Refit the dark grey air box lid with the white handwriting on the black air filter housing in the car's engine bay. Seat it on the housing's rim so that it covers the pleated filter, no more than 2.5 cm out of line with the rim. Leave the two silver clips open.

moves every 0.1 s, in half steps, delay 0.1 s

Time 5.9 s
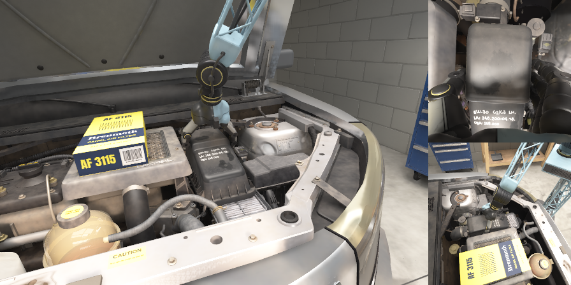C522 R492577441487590543596501529126t500423677i530572679m500572679r470572679e559431357

R505492502
R505482502500500500500m500488501
R506468494498500501500
R506454483e521464488
R514446467493500499500e530458492
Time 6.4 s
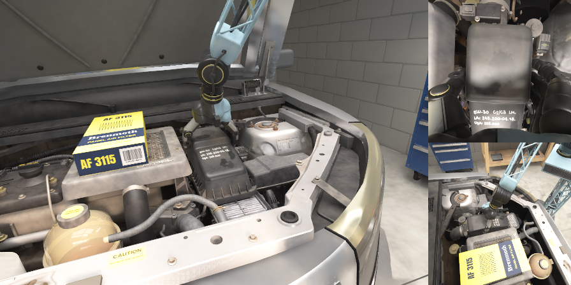C522 R493575442487590542596500529125t500424676i530572679m500572679r470573679e560429357

R519452457486500496500
R527462455484500495500
R530474451484500495500
R527480450484500495500
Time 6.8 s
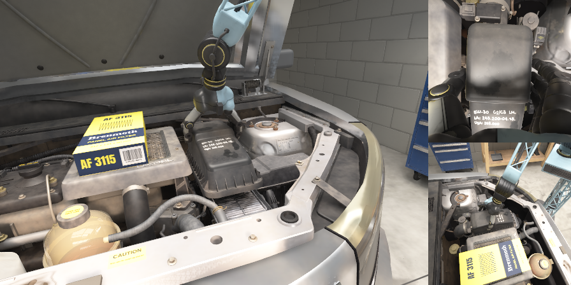C522 R496567434488593536596501529125t500424676i530572679m500573679r470573679e568421356

R523484455484500495500e550488527
R520492466486500496500e542498529
R515496478489500497500e526502522
R506496485
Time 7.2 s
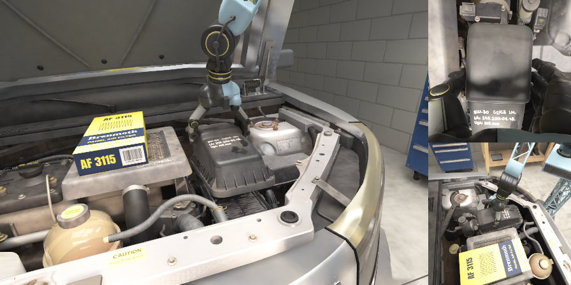C522 R501565425491596527596501529125t500424676i530572679m500573679r470573679e576418360

hold
R502496499
hold
R502494499497500499500
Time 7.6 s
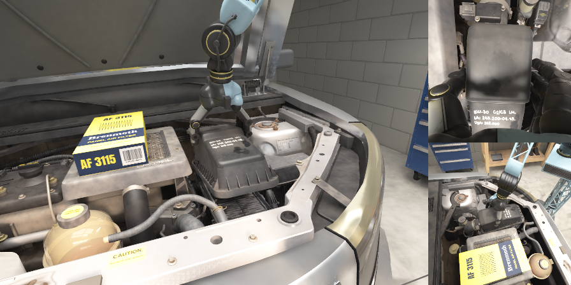C522 R502565423492597524596501529125t500424676i530572679m500573679r470573679e577418361

hold
R501498497
R501508493497502499500
R500516491
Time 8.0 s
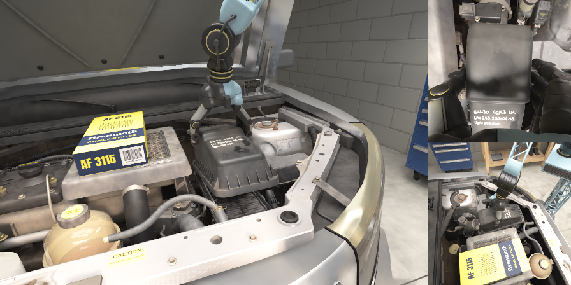C522 R502565423492597523596501529125t500424676i530572679m500573679r470573679e578418361

R501520493
R502520496
R502516499
R501514502
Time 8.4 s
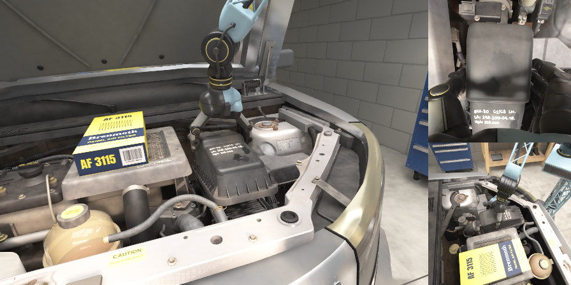C522 R502570422493597523596501528125t500424676i530572679m500573679r470573679e576421363

R499510507
R498506513
R496500518
R494498522
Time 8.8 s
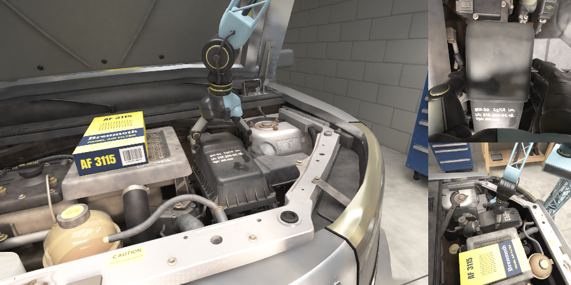C522 R501573423493597523596500528125t500424676i530572679m500572679r470572679e575423364

R494494522
R495496519
R494496515502502503500
R498500505506502503500
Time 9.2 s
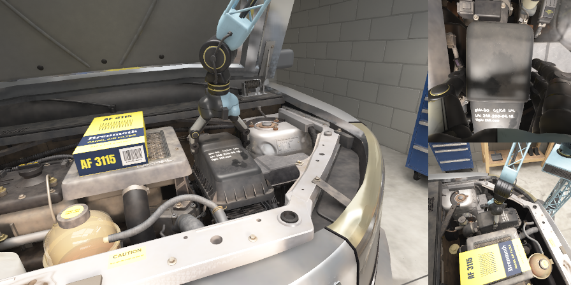C522 R500574427494597522596500528125t500424676i530572679m500572679r470572679e575426366

R499504498512500505500
R502510492513500506500e462484457
R503512489515500506500e452484447
R504512486515500506500e449486446
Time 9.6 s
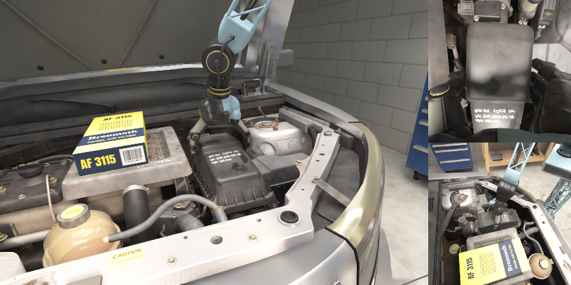C522 R501575426492596528596500528125t500424676i530572679m500572679r470573678e571424362

R504510486515500506500e448490445
R506508485514500504500e447492443
R505506484511500503500e447498443
R505506484509500504500e454500448
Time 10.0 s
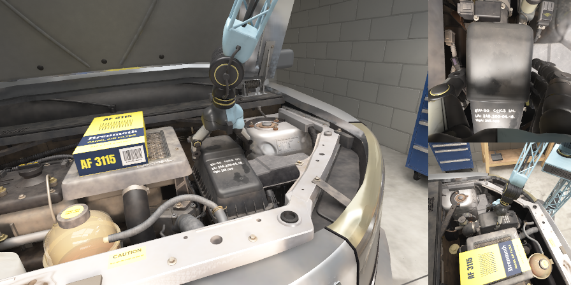C522 R501578423489592537596501528125t500424676i530572679m500572679r470573678e561422351

R505504488e463502459
R504504491504500502500e473504472
Re481504483
Re490504490
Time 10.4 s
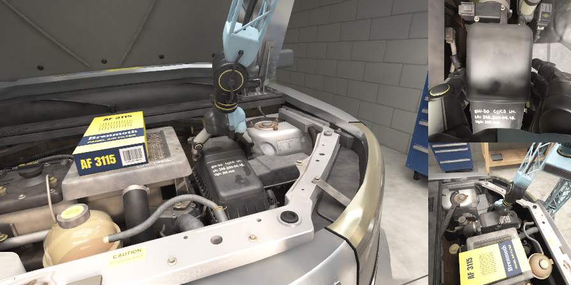C522 R502579422488591540596501528125t500424676i530572679m500573679r470573678e555421344

Re491504492
Re491504492
Re492504493
R501504493e492504493
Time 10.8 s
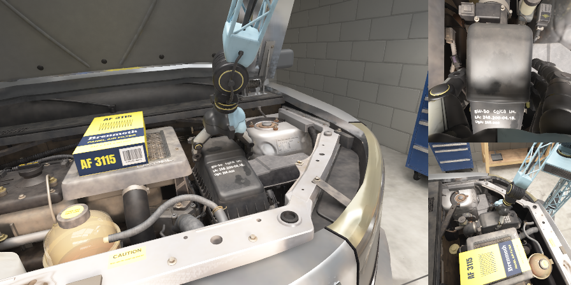C522 R502579422488591540596501528125t500424676i530572679m500573679r470573678e554422343

Re492504493
R502506495503500501500t500511502i500493501m500493501r500492501e492504493
Rt500501500i500499500m500499500r500499500e492502493
R502502496t500499500i500501500m500501500r500501500
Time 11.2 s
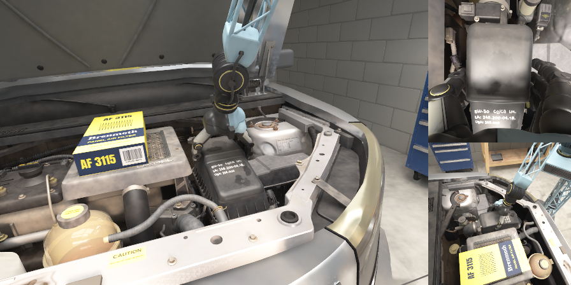C522 R502579422488590541596500528126t500424676i530572679m500573678r470573678e554422343

R501500497
R501498497t500500501i500501500m500501500r500501500
Rt500499500i500501500m500501500
R502492499t500496500i500504500m500504500r500504500
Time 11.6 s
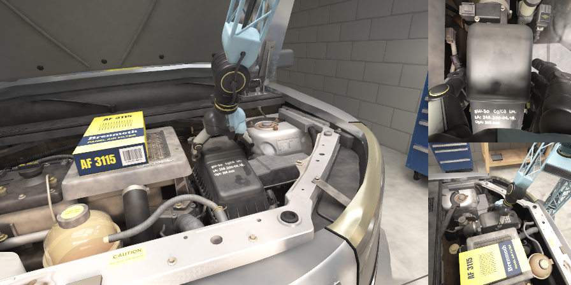C522 R502579421488590541596501528130t500422676i530574679m500575678r470575678e554421343

R501482497t500494500i500506500m500506500r500506500
R502466496t500495500r500505500
R504450491t500498500
R506436483e538454485
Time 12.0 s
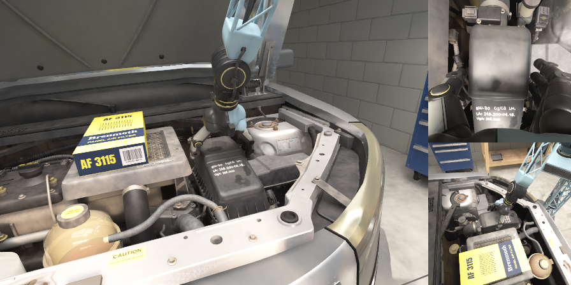C522 R502575421487590542596501528140t500417676i530580678m500580678r470580678e556419343

R509428472t500501500e542444476
R512422464e545440470
R514422460e547440466
R512426456e547444466
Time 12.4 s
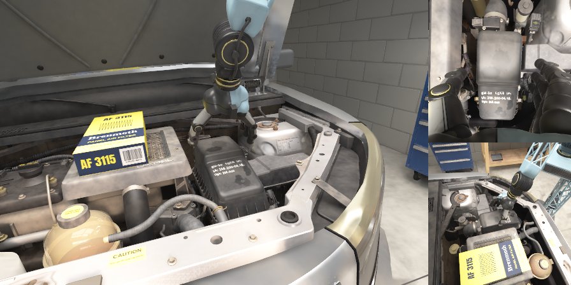C522 R504561416487590542596501528141t500417676i530580678m500581678r470581678e564408338

R513434458e546450467
R512446464e537460472
R509464474e528474480
R505480484e517484490
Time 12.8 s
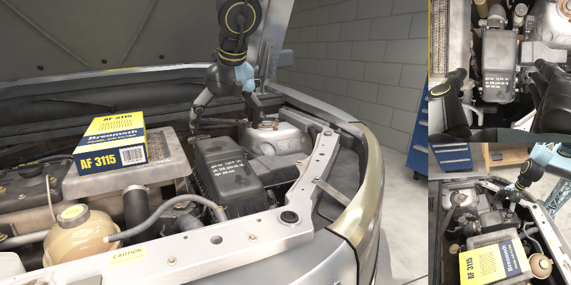C522 R506548408487590542596501528141t500417676i530580678m500581678r470581678e573398330

R501492493e508494498
Re503498501
hold
hold
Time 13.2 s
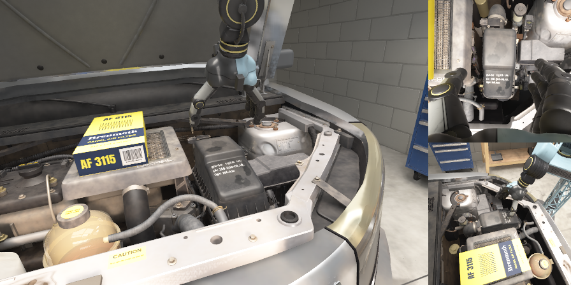C522 R507545406487590542596501528141t500417676i530580678m500581678r470581678e575396329

hold
hold
hold
hold
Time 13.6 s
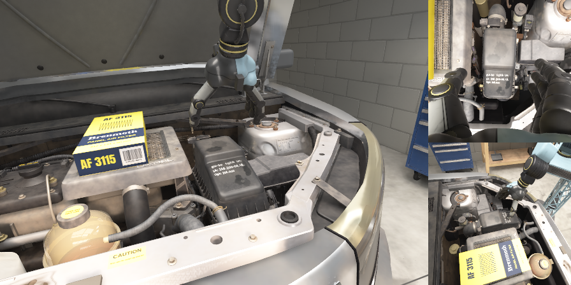C522 R507545406487590542596501528141t500417676i530580678m500581678r470581678e575396329

hold
hold
hold
hold
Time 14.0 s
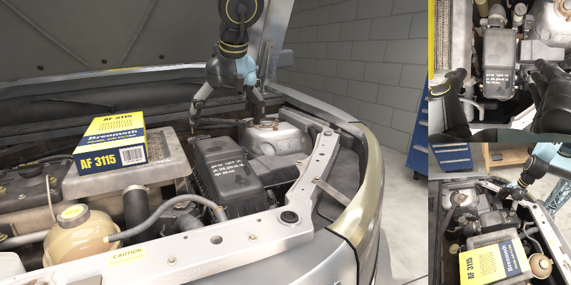C522 R507545406487590542596501528141t500417676i530580678m500581678r470581678e575396329

done
